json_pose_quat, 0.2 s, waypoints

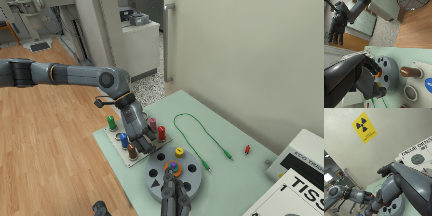R 491 -120 281, 11 95 -29, 99 -9 11, 96, tips 17 -13 122, 29 106 123, 6 107 125, -18 107 121. L 575 88 118, 46 -9 -88, 20 98 0, 47, tips 17 -15 123, 26 -78 124, 6 -78 125, -13 -40 67. Base. Camera 489 -230 554, 29 68 -67, 91 -41 -2
{"right": {"position": [0.491, -0.120, 0.281], "rotation": [0.371, -0.569, -0.565, -0.468], "gripper": 0.096, "thumb": [0.017, -0.013, 0.122], "index": [0.029, 0.106, 0.123], "middle": [0.006, 0.107, 0.125], "ring": [-0.018, 0.107, 0.121]}, "left": {"position": [0.575, 0.088, 0.118], "rotation": [0.241, 0.100, 0.965, -0.023], "gripper": 0.047, "thumb": [0.017, -0.015, 0.123], "index": [0.026, -0.078, 0.124], "middle": [0.006, -0.078, 0.125], "ring": [-0.013, -0.040, 0.067]}, "base": [0.000, 0.000, 0.000]}

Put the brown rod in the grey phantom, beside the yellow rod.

{"right": {"position": [0.491, -0.121, 0.281]}, "left": {"position": [0.550, 0.103, 0.118], "rotation": [0.240, 0.172, 0.955, -0.037], "thumb": [0.017, -0.014, 0.124], "index": [0.027, -0.079, 0.124]}}
